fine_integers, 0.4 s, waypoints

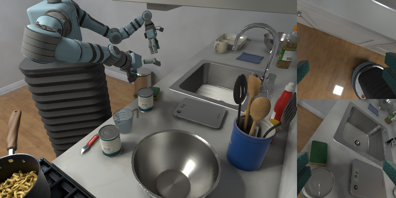R 404 -240 215, 67 51 -54, 74 -45 50, 120. L 542 222 128, 23 -22 -95, -40 -91 11, 120. Camera 273 -1053 596, 13 82 -55, 98 -17 -2
40384,-24045,21520,-22010,-16363,-15084,11996,54248,22242,12755,28875,-5810,4071,12000

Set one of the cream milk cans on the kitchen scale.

38223,-25766,16208,-26184,-10716,-11642,11999,54210,22217,12682,28880,-5811,4069,12000
